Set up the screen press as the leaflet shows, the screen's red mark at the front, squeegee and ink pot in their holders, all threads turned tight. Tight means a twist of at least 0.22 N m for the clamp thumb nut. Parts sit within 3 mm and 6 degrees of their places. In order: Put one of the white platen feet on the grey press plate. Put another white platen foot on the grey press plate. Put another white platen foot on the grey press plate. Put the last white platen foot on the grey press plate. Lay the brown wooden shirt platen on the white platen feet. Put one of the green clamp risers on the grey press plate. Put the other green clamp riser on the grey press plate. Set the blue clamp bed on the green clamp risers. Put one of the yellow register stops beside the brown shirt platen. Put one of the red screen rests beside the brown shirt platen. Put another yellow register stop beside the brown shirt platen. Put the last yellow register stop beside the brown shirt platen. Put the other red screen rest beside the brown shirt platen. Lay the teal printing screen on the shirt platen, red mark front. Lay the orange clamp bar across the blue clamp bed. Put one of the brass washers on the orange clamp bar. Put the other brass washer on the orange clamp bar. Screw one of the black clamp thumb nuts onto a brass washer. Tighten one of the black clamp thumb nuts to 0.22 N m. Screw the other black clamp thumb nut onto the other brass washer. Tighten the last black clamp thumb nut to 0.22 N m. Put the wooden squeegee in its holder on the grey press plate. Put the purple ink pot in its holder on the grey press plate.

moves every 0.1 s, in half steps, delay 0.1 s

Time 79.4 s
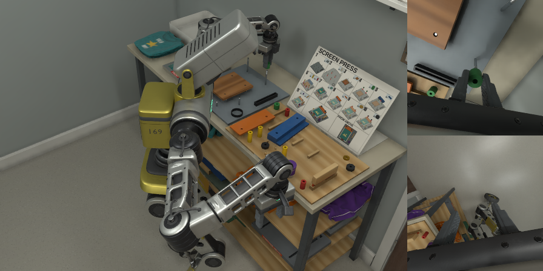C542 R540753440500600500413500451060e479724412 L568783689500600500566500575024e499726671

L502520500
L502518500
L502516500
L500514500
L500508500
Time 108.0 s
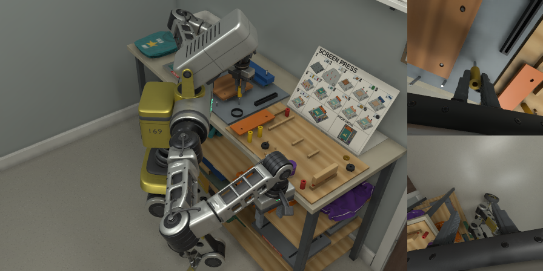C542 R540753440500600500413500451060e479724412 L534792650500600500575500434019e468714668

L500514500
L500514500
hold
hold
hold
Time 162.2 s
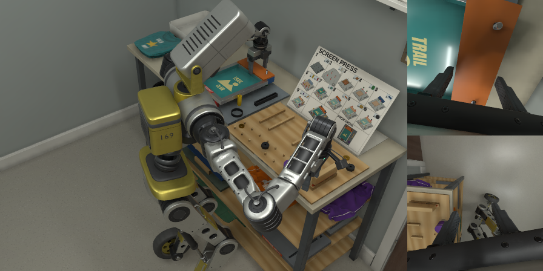C542 R575753476500600500440500420060e531724426 L559796699499600501582500557078e495741666

L500494498
L497474488500504500500
L492454473500510500460
L483456442500522500500
L475472413500532500500
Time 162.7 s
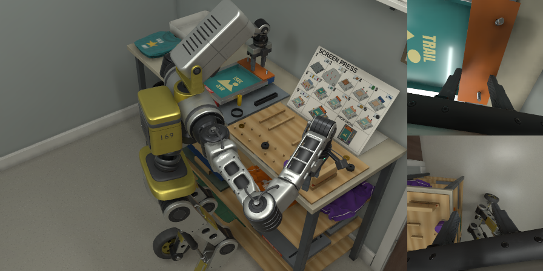C542 R575753476500600500440500420060e531724426 L558791696499600501584500554049e493739667

L470490398498538500500
L469498396498540500500
L471502394498540502500
L470502392498540502500
L471502394498540500500
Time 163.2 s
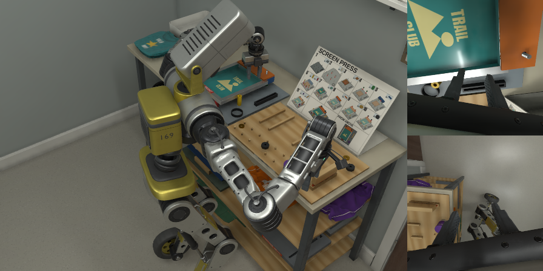C542 R575753476500600500440500420060e531724426 L550787668500600502598500520038e479740671

L471502394498540500500
L471502394498540500500e500498500
L471502394497540503500
L471500394498540502500
L471502394498540500500
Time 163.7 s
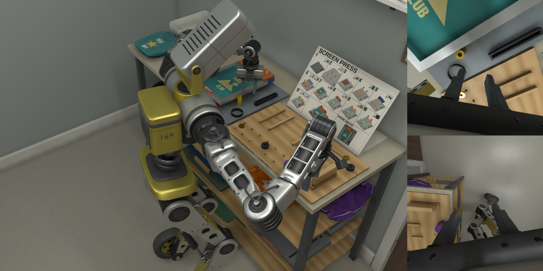C542 R575753476500600500440500420060e531724426 L542787640500600501599500483038e477740671

L471508396498540500500
L474518399498538500500
L478540417498532500500
L483558438498524500500
L490556465498514500500
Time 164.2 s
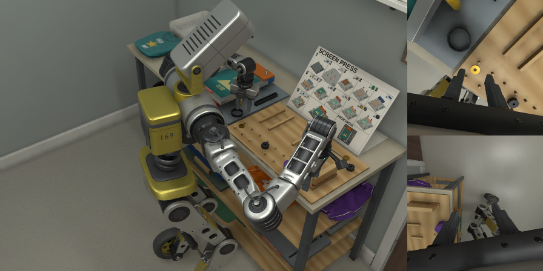C542 R575753476500600500440500420060e531724426 L535794615500600501588500452038e486746668

L497542486
L500522498
hold
hold
L500500500
L500504500
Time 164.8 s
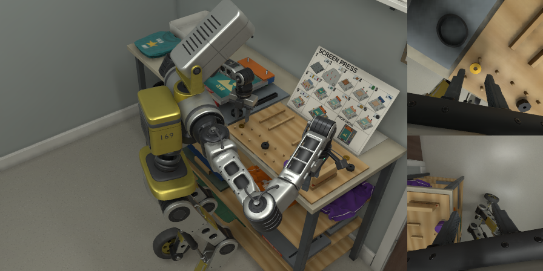C542 R575753476500600500440500420060e531724426 L534801612500600500586500448038e487750666

L500524500
L500544500
L502546500
L502536500
L500520500
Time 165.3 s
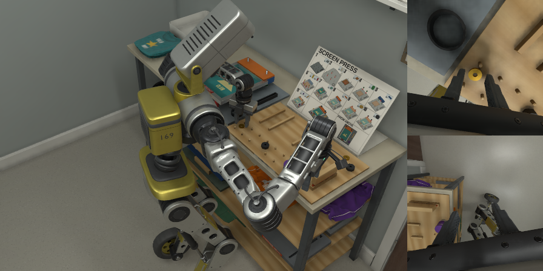C542 R575753476500600500440500420060e531724426 L534809612500600500586500448038e486753665

L500508500
hold
hold
L500500500500500500480
hold
hold
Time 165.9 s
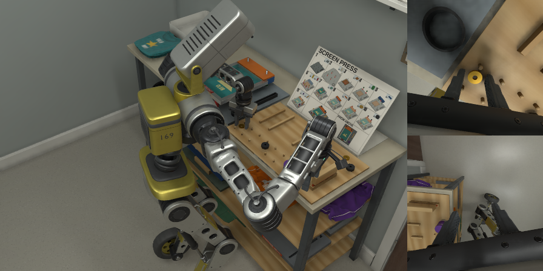C542 R575753476500600500440500420060e531724426 L534811612500600500586500448037e486754665

hold
L500484500
L500454500
L503424503
L504406511
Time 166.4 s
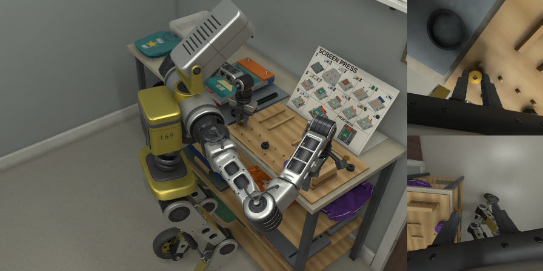C542 R575753476500600500440500420060e531724426 L535807612500600500586500448024e486752666

L513408532
L525426558
L536452580
L541478594
L544494599
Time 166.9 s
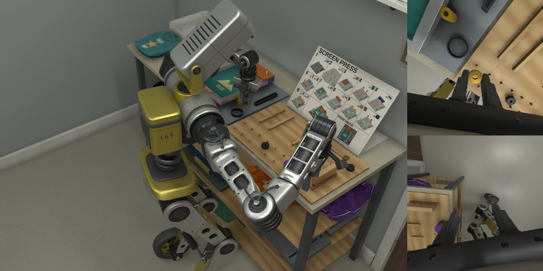C542 R575753476500600500440500420060e531724426 L540786623500600500586500448024e485743669

L544498601
L544498601
L542500601
L542500601
L544500601
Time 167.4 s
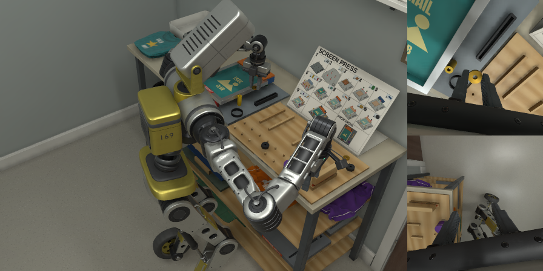C542 R575753476500600500440500420060e531724426 L551785650500600499586500448024e483740670

L546502600
L544502599
L543500597
L543500593
L535500576
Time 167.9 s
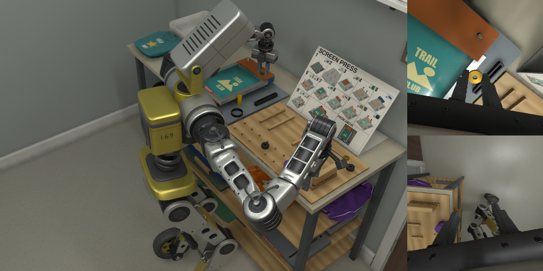C542 R575753476500600500440500420060e531724426 L563785677499600499586500448024e492738668

L524500554504500499500
L515500532
hold
L503502503
hold
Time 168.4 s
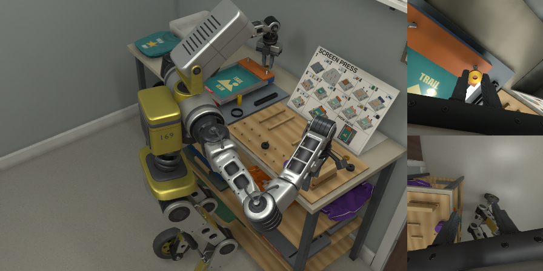C542 R575753476500600500440500420060e531724426 L569785689500600500586500448024e501736664

L500500500
L502504498
L502512500
L502518500
L500520500
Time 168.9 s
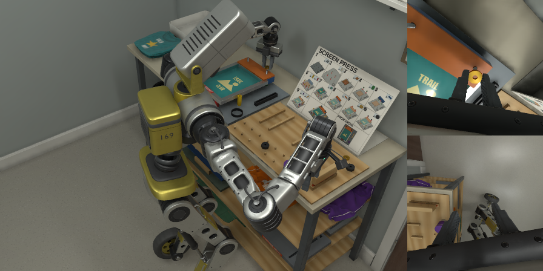C542 R575753476500600500440500420060e531724426 L569786689500600500586500448024e502736663

L500518500
L500514500
L500510500
hold
hold
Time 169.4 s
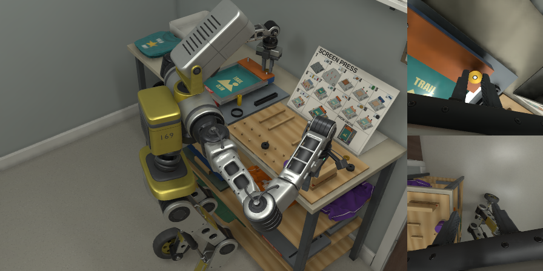C542 R575753476500600500440500420060e531724426 L569790689500600500586500448024e502738663

hold
L500514500
L500526500
L500522500
L502506500500500500510
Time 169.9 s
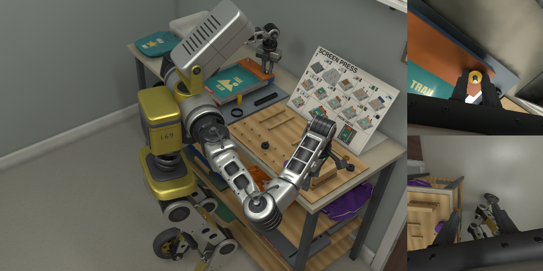C542 R575753476500600500440500420060e531724426 L569794689500600500586500448024e502739663

hold
hold
L500500500
L500496500
L500474500
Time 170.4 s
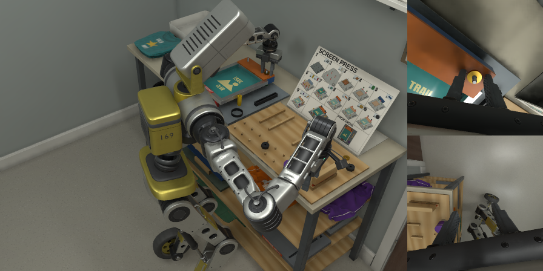C542 R575753476500600500440500420060e531724426 L569794689500600500586500448034e502739663

L501450496500498500500
L510444469500488500500
L518454443500476500504
L524476429500470500500
L524496431500470500500
